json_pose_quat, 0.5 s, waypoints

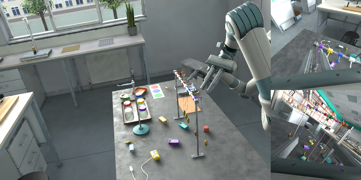R 487 -139 233, 25 97 -7, 90 -20 39, 128. L 388 162 385, 39 69 -61, 91 -41 11, 24. Base. Camera 219 1144 932, 43 -77 -46, -90 -41 -15
{"right": {"position": [0.487, -0.139, 0.233], "rotation": [0.302, -0.478, -0.554, -0.611], "gripper": 0.128}, "left": {"position": [0.388, 0.162, 0.385], "rotation": [0.198, -0.740, -0.505, -0.397], "gripper": 0.024}, "base": [0.000, 0.000, 0.000]}

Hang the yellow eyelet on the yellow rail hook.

{"right": {"position": [0.488, -0.138, 0.232]}, "left": {"position": [0.469, 0.172, 0.427], "rotation": [0.174, -0.820, -0.422, -0.345]}}
